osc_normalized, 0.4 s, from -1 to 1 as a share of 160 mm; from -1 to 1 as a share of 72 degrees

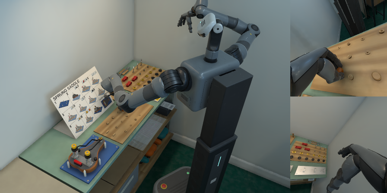R 551 -254 500, 0 0 -100, 100 0 0, 96, tips 17 -13 122, 29 106 123, 6 107 125, -18 107 121. L 504 261 26, -1 1 -100, 57 82 0, 16, tips 17 -29 124, 25 -60 125, 6 -63 125, -13 -40 67. Base. Camera -789 953 1287, 65 -44 -62, -54 -84 3

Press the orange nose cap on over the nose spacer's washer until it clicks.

[0.000, 0.000, 0.000, 0.000, 0.000, 0.000, -1.00, 0.000, 0.000, 0.000, 0.000, 0.000, 0.000, 0.000, 0.000, 0.000, 0.000, 0.000, 0.000, 0.000, 0.000, 0.000, 0.000, 0.000, 0.000, 1.00, 0.012, -0.152, -0.049, -0.007, 0.071, -0.018, 0.000, 0.038, -0.023, 0.000, -0.001, -0.020, 0.000, 0.000, 0.000]
